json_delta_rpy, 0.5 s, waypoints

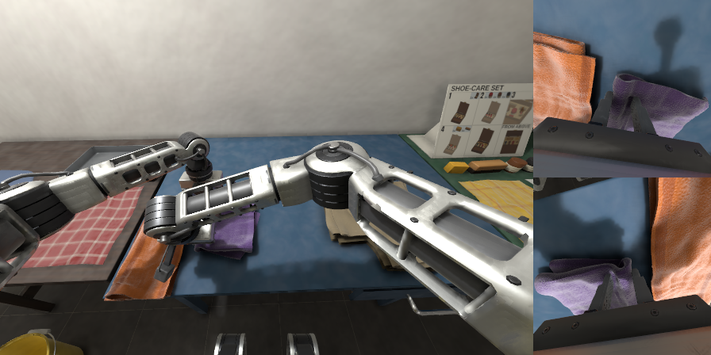R 343 178 822, 26 3 -97, -5 100 2, 32. L 456 183 822, -17 0 -98, 4 -100 -1, 32. Base. Head 0 45. Camera 121 0 1288, 71 0 -71, 0 -100 0

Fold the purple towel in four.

{"right": {"position": {"x": -0.1, "y": 16.7, "z": 22.1}, "rotation": {"roll": 4.2, "pitch": 0.0, "yaw": 0.6}, "grip": 0.32}, "left": {"position": {"x": -1.6, "y": 15.9, "z": 20.8}, "rotation": {"roll": 4.1, "pitch": 0.5, "yaw": -0.5}, "grip": 0.32}, "head": {"pan": 0.0, "tilt": -0.1}}
